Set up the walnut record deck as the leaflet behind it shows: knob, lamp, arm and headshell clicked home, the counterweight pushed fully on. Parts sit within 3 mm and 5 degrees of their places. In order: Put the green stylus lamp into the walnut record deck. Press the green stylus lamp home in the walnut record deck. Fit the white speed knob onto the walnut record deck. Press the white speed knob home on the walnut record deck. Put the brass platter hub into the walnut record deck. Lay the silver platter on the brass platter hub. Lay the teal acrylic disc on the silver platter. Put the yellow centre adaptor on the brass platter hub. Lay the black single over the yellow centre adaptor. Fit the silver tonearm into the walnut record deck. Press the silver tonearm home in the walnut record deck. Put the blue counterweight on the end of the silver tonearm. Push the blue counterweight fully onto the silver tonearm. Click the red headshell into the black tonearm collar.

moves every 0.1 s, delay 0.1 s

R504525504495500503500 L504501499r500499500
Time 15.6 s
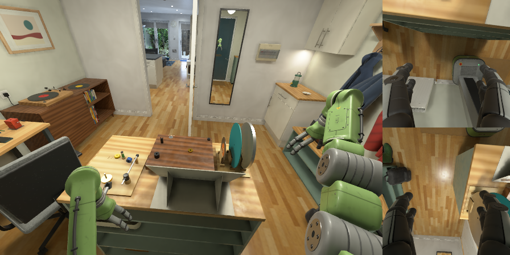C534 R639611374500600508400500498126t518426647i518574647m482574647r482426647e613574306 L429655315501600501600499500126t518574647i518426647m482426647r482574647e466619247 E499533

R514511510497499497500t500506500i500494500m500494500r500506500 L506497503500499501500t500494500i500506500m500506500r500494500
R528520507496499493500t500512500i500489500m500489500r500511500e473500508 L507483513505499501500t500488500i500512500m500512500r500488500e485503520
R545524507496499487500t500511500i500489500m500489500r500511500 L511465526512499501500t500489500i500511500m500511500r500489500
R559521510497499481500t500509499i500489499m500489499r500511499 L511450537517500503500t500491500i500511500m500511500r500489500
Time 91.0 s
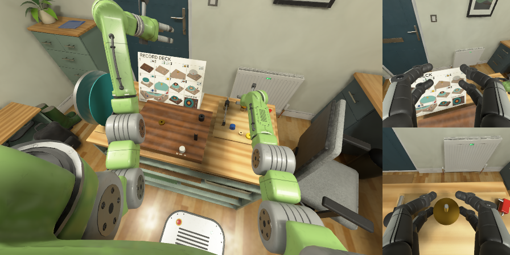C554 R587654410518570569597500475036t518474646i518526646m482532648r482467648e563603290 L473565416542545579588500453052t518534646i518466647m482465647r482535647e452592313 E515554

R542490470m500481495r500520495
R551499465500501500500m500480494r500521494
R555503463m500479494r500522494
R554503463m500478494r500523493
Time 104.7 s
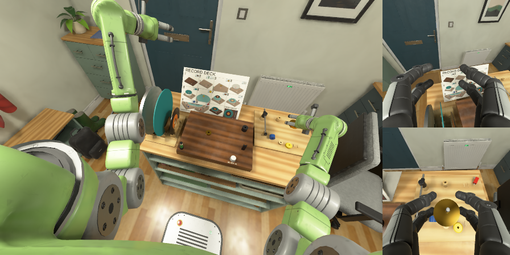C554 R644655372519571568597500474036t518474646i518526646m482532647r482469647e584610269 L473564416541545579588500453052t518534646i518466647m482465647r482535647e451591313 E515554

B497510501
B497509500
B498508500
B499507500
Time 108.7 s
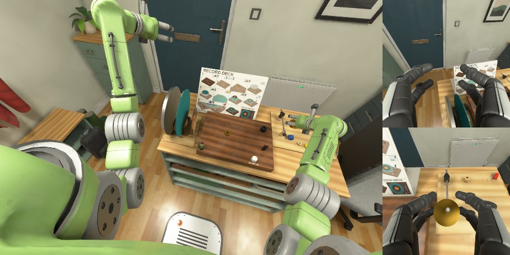C554 R644655372519571568597500474036t518474646i518526646m482532647r482469647e584610269 L473564416541545579588500453052t518534646i518466647m482465647r482535647e451591313 E515554

B498510500
B498509500
B497509500
B497510500
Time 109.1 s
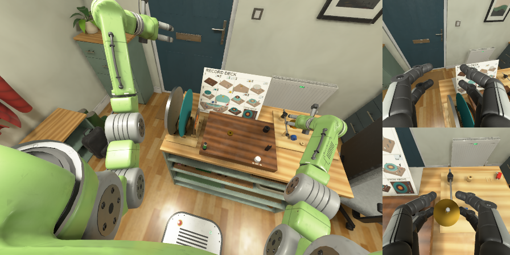C554 R644655372519571568597500474036t518474646i518526646m482532647r482469647e584610268 L473564416542545579588500453052t518534646i518466647m482465647r482535647e451591313 E515554

B498509500
B499508500
B499507500
B498506500
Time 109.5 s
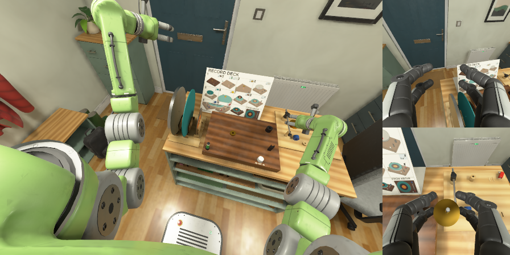C554 R644655372519571568597500474036t518474646i518526646m482532647r482469647e584610269 L473564416542545579588500453052t518534646i518466647m482465647r482535647e452591313 E515554

B499504500
hold
hold
B499501500
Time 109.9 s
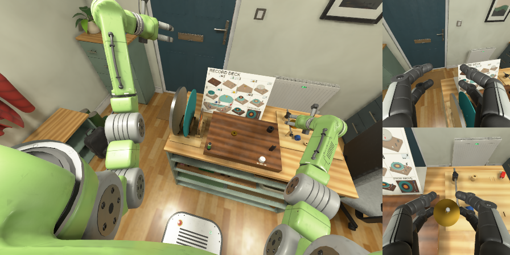C554 R644655372519571568597500474036t518474646i518526646m482532647r482469647e584610269 L473564416542545579588500453052t518534646i518466647m482465647r482535647e452591313 E515554

B499502500
B499504500
B499505501
B498507501
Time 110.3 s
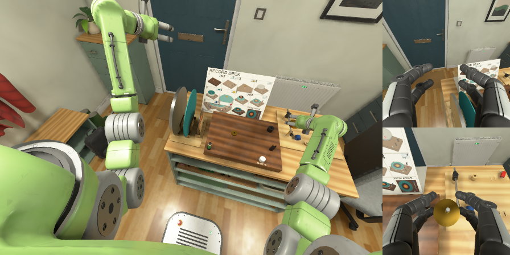C554 R643655372518571568597500474036t518474646i518526646m482532647r482469647e583610269 L473564416541545579588500453052t518534646i518466647m482465647r482535647e451591313 E515554

B498508500
B498509500
B498509500
B498509500
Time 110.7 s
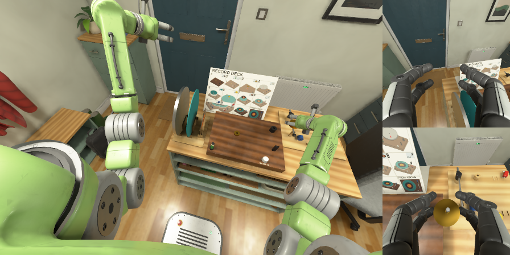C554 R644655372519571568597500474036t518474646i518526646m482531647r482469647e584610268 L473564416542545579588500453052t518534646i518466647m482465647r482535647e451591313 E515554

B498510500
B497510500
B497510500
B498510500
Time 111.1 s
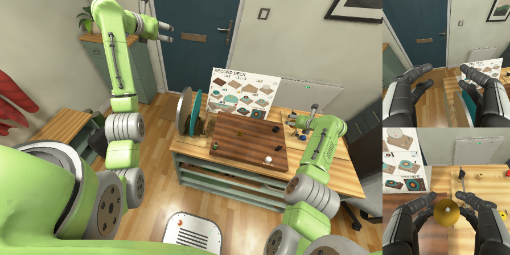C554 R644655372518571568597500474036t518474646i518526646m482532647r482469647e584610268 L473564416541545579588500453052t518534646i518466647m482465647r482535647e451591313 E515554

B498509500
B498508500
B498507500
B499507500
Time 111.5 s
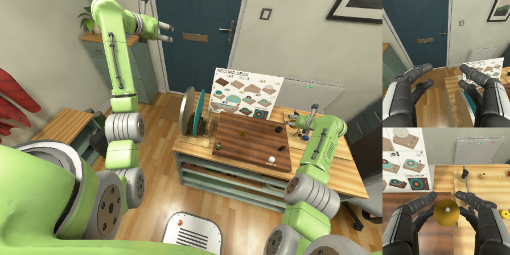C554 R644655372519571568597500474036t518474646i518526646m482532647r482469647e584610268 L473564416542545579588500453052t518534646i518466647m482465647r482535647e452591313 E515554

B499506500
B499504500
hold
B499501501
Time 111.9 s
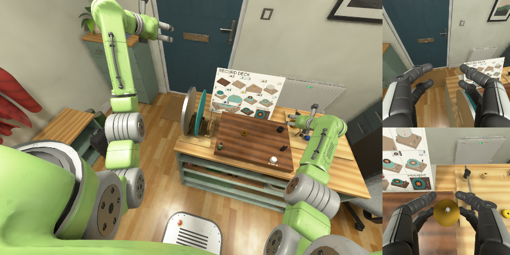C554 R644655372519571568597500474036t518474646i518526646m482531647r482469647e584610268 L473564416542545579588500453052t518534646i518466647m482465647r482535647e452591313 E515554

hold
B500501500
B500502499
B499504500
